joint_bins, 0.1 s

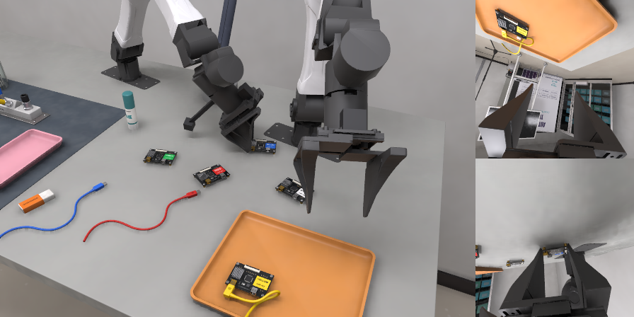R joints 72 35 90 21 61 -36, 159 199 13, -31 61 -73, -89 -46 0, 45. L joints -32 -12 122 21 88 0, 378 493 146, 66 38 -65, -51 86 -2, 75. Camera 781 602 531, -65 -45 -61, -57 82 0

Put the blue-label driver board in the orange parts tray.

128 128 127 131 128 128 119 128 128 128 128 128 128 255
